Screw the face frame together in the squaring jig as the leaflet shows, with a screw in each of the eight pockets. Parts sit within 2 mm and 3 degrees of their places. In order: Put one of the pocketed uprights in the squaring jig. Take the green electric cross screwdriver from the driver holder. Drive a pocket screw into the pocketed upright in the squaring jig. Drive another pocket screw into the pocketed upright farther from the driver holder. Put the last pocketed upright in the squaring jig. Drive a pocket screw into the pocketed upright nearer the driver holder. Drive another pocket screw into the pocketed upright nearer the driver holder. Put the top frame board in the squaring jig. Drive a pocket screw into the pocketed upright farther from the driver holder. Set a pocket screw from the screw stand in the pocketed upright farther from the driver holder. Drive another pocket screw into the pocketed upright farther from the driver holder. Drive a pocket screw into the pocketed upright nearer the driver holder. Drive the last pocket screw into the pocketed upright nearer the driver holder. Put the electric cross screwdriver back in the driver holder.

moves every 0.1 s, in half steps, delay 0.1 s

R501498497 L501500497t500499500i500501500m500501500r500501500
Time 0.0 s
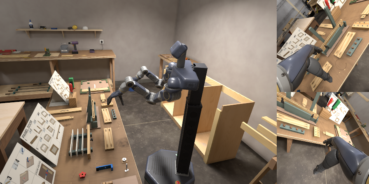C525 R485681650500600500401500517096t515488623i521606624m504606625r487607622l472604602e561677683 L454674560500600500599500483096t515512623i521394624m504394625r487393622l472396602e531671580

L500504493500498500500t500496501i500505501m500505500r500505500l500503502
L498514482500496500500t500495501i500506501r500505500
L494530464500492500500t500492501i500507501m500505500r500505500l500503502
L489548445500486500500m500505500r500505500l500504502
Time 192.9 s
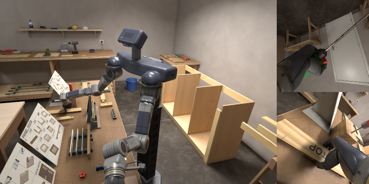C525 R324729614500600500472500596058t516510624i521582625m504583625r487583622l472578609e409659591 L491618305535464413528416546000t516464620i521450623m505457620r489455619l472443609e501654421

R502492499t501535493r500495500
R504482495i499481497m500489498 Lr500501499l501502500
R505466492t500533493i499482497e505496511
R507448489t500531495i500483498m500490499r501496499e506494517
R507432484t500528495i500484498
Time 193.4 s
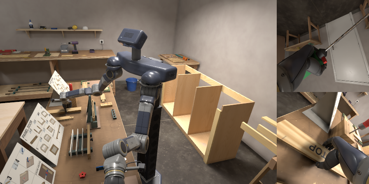C525 R324725612500600500472500596058t515510624i521582625m504582625r487582622l472578609e410659593 L491618305535464413528416546000t516464620i521450623m505457620r489455619l472442609e501654421

R509426480t499527496i500485499m501491499
R509424480t499525496i500486498r500497500 Lt498477491r500499501l501504499
R507424481t499524497i500487499m500492499
R507422481500496500500r500497500
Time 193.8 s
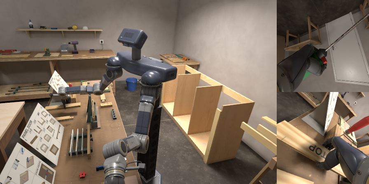C525 R325710608499600500472499596058t515509624i521582626m504582626r488583621l473578609e412658596 L492618305535464413528416546000t516464620i521450623m505457620r489455619l472442609e501654421

R509422485500488500500t500526496i499486498e500488519 Lr500501500
R511418488499480498500t501529495i499485498m500491498e504486526
R511414488499472498500t501531495i499484498m501490498e507486526
R514412489500466500500t501532495i500483498r500496500e510484527
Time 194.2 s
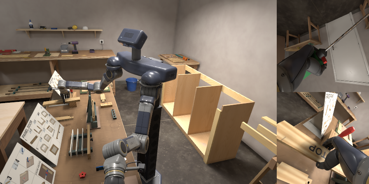C525 R327693605500600501464499593058t514509624i521582625m504582626r487583621l472578609e412656600 L491618305535464413528416546000t517464620i521450623m505457620r489455620l472443609e501654421

R514410491500464500500t502532494
R512410490500464500500m500490498
R512412490497464499500
R512412490497464499500t501531495i499484498e496468528
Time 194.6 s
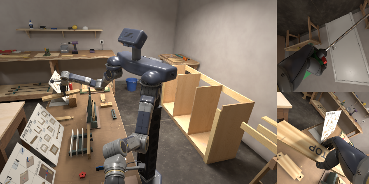C525 R329673602499600501441499581058t515509624i521582626m504582626r487583622l472578609e414653605 L492618305535464413528416546000t517464620i521450623m505457620r489455620l472443609e501654421

R514410491500464500500e495462529
R514412491500464500500t501529495e492462524
R514418491500466500500e489464521
R512432493500474500500e489468516
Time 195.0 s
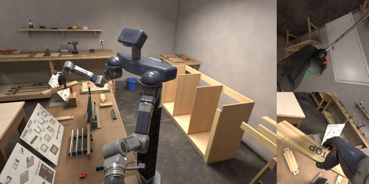C525 R332654599500600500421500561058t515509624i521582626m504582626r487583622l472578609e413645611 L491618305535464413528416546000t517464620i521450623m505457620r489455620l472443609e501654421

R508452495498482501500
R503472498498490501500
Rt501528495i500485498m500491498
hold
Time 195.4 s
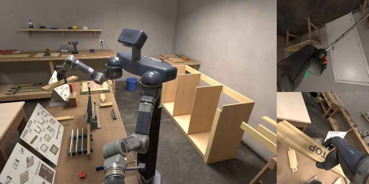C525 R333643598500600500413499549058t515509624i521582626m504582626r487583622l472578609e412640614 L491618305535464413528416546000t517464620i521450623m505457620r489455620l472443609e501654421

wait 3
R504498502
Rt501527496
R502498503
Ri500486498
